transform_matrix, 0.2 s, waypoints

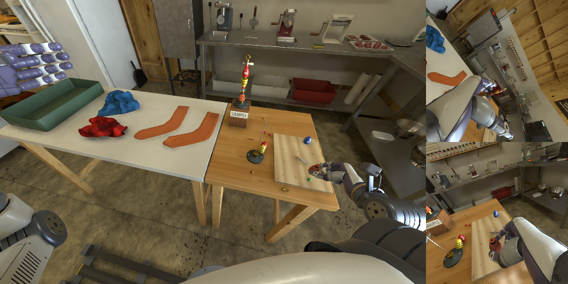R 322 -459 917, 69 33 -64, 43 -90 0, 12, tips 15 27 124, 15 65 125, 7 44 65, -10 42 58, -21 41 53. L 479 182 1299, -4 -100 7, -98 6 20, 96, tips 15 12 123, 21 -106 124, 4 -106 125, -13 -107 122, -28 -104 102. Camera 127 -22 1386, 66 -19 -73, -27 -96 0
right matrix: 0.576 0.432 0.694 0.322 0.273 -0.902 0.335 -0.459 0.771 -0.003 -0.637 0.917; gripper: 0.012; thumb: 0.015 0.027 0.124; index: 0.015 0.065 0.125; middle: 0.007 0.044 0.065; ring: -0.010 0.042 0.058; little: -0.021 0.041 0.053
left matrix: 0.202 -0.979 -0.042 0.479 0.062 0.055 -0.997 0.182 0.978 0.198 0.072 1.299; gripper: 0.096; thumb: 0.015 0.012 0.123; index: 0.021 -0.106 0.124; middle: 0.004 -0.106 0.125; ring: -0.013 -0.107 0.122; little: -0.028 -0.104 0.102

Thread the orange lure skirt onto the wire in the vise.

right matrix: 0.550 0.509 0.662 0.363 0.322 -0.861 0.394 -0.433 0.771 -0.003 -0.637 0.951; gripper: 0.000; thumb: 0.015 0.035 0.122; index: 0.016 0.058 0.123; middle: 0.007 0.045 0.064; little: -0.021 0.042 0.052
left matrix: 0.202 -0.979 -0.041 0.479 0.062 0.055 -0.997 0.182 0.978 0.198 0.072 1.299
